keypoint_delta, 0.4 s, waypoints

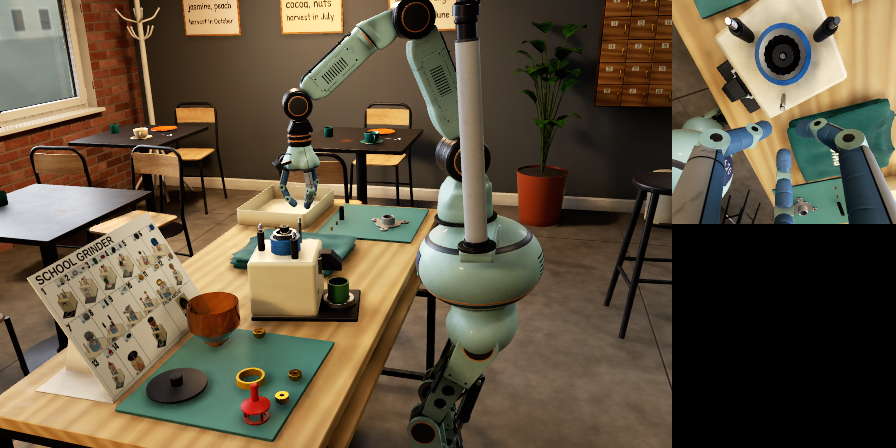R -100 471 1548, 1 100 -2, -43 2 90, 32, tips 0 -24 146, 21 12 146, -21 12 146. Base. Camera 738, -1 33 94, 100 3 0

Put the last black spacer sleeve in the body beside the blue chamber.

R522531644499501506503500498t500500500i500500500m500500500
